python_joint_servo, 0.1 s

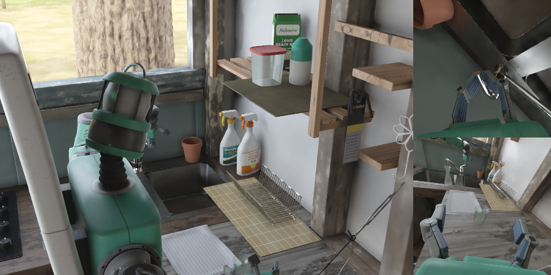R joints 90 58 60 134 92 -12 -23, 376 -73 192, 25 95 -18, 97 -26 0, 116. L joints 88 83 83 53 76 64 -58, 398 937 138, 14 41 -90, -50 -75 -43, 9. Torso joints 473. Base. Camera -143 -1011 1030, 35 85 -39, 92 -39 0
right.servo_j([1.567, 1.008, 1.048, 2.331, 1.600, -0.214, -0.393])
right.gripper.move(0.116)
left.servo_j([1.541, 1.454, 1.452, 0.924, 1.334, 1.115, -1.004])
left.gripper.move(0.009)
torso.move(0.473)
base.move(0.000, 0.000, 0.000)

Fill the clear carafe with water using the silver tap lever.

right.servo_j([1.568, 1.009, 1.048, 2.332, 1.599, -0.214, -0.392])
left.servo_j([1.534, 1.455, 1.446, 0.938, 1.337, 1.112, -1.017])
left.gripper.move(0.047)
